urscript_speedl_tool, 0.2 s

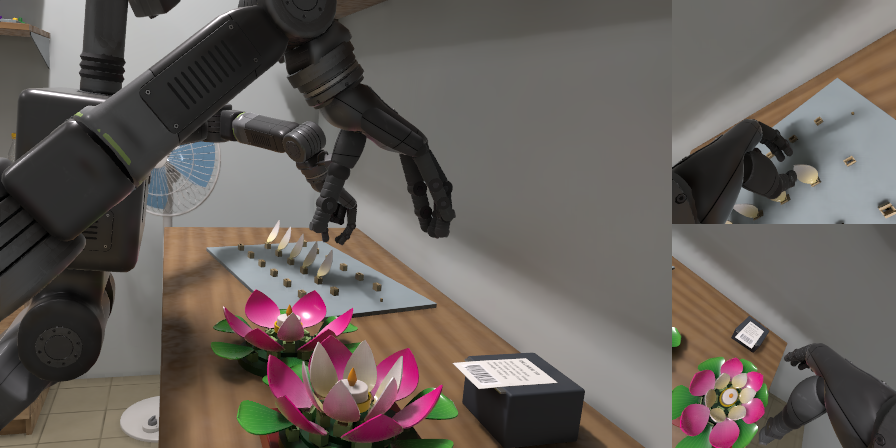R 49 123 610, 0 100 0, 97 0 25, 96, tips 15 -12 123, 21 106 124, 4 106 125, -13 107 122, -28 104 102. L 14 310 1336, -13 99 -6, -88 -14 -44, 20, tips 15 -29 124, 24 -64 126, 6 -64 125, -10 -40 66, -22 -39 60. Base. Camera 425, 1 21 98, 100 -6 0

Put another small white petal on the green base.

speedl(in_tool([0.000, 0.000, 0.000, 0.00, 0.00, 0.00]), a=5) # right
rq_move(0) # right
set_thumb([0.000, 0.000, 0.000]) # right
set_index([0.000, 0.000, 0.000]) # right
set_middle([0.000, 0.000, 0.000]) # right
set_ring([0.000, 0.000, 0.000]) # right
set_little([0.000, 0.000, 0.000]) # right
speedl(in_tool([-0.001, -0.004, 0.058, 0.02, 0.01, -0.02]), a=5) # left
rq_move(202) # left
set_thumb([0.000, 0.000, 0.000]) # left
set_index([0.000, 0.000, 0.000]) # left
set_middle([0.000, 0.000, 0.000]) # left
set_ring([0.000, 0.000, 0.000]) # left
set_little([0.000, 0.000, 0.000]) # left
set_base([0.000, 0.000, 0.00])
